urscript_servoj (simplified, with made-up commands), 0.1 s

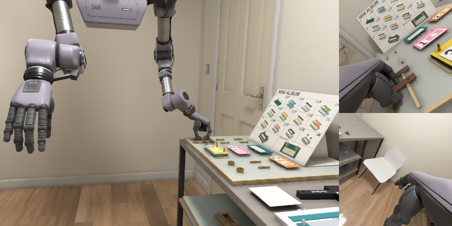R joints 21 -12 73 -14 -58 4, 606 -172 991, 0 0 -100, 100 0 0, 96, tips 15 -12 123, 26 105 124, 5 106 125, -16 106 122, -40 102 103. L joints -49 9 91 -43 -55 125, 41 431 836, 0 4 -100, -1 -100 -4, 20, tips 15 -29 124, 22 -64 125, 5 -64 125, -11 -40 66, -27 -38 60. Torso joints 749. Base. Camera 1258 -31 1154, -96 23 -15, 23 97 3
right: servoj([0.3677, -0.2144, 1.2785, -0.2446, -1.0080, 0.0730])
right: rq_move(0)
right: set_thumb([0.015, -0.012, 0.123])
right: set_index([0.026, 0.105, 0.124])
right: set_middle([0.005, 0.106, 0.125])
right: set_ring([-0.016, 0.106, 0.122])
right: set_little([-0.040, 0.102, 0.103])
left: servoj([-0.8480, 0.1512, 1.5805, -0.7425, -0.9575, 2.1831])
left: rq_move(202)
left: set_thumb([0.015, -0.029, 0.124])
left: set_index([0.022, -0.064, 0.125])
left: set_middle([0.005, -0.064, 0.125])
left: set_ring([-0.011, -0.040, 0.066])
left: set_little([-0.027, -0.038, 0.060])
set_torso([0.749])
set_base([0.000, 0.000, 0.0000])

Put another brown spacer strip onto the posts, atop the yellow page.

left: rq_move(219)
left: set_thumb([0.015, -0.034, 0.124])
left: set_index([0.022, -0.060, 0.125])
left: set_middle([0.005, -0.060, 0.125])
left: set_little([-0.027, -0.037, 0.060])
set_base([0.000, 0.000, 0.0002])
